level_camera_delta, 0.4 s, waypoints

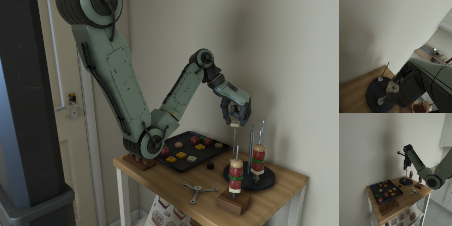R 242 359 973, 6 99 15, 92 0 -40, 18, tips 20 29 149, 20 79 150, 8 52 79, -13 50 71. Base. Camera 584, 0 32 95, 100 1 0

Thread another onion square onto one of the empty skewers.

R499548499507513496485t500505499i500495499m500500500r500501500 B500500500
